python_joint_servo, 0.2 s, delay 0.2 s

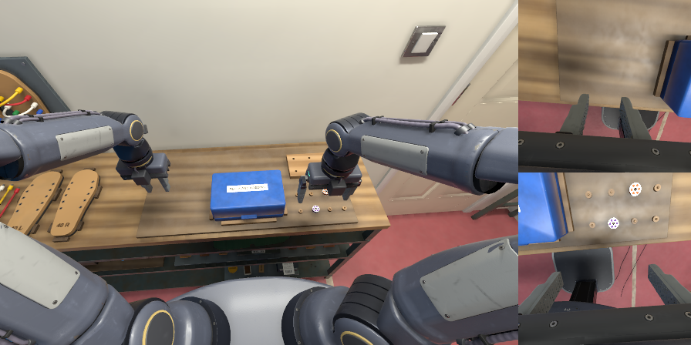R joints -41 8 -31 121 -19 57 21, 341 -195 194, 0 0 -100, 0 -100 0, 110. L joints 3 19 2 107 -25 56 13, 422 258 164, 0 0 -100, 0 -100 0, 40. Torso joints 551. Base. Head -4 53. Camera 46 -5 716, 59 -4 -80, -7 -100 0
right.servo_j([-0.716, 0.137, -0.547, 2.116, -0.329, 0.994, 0.365])
right.gripper.move(0.110)
left.servo_j([0.057, 0.325, 0.036, 1.872, -0.440, 0.984, 0.232])
left.gripper.move(0.040)
torso.move(0.551)
base.move(0.000, 0.000, 0.000)
head.move(-0.071, 0.932)

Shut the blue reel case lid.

finish()
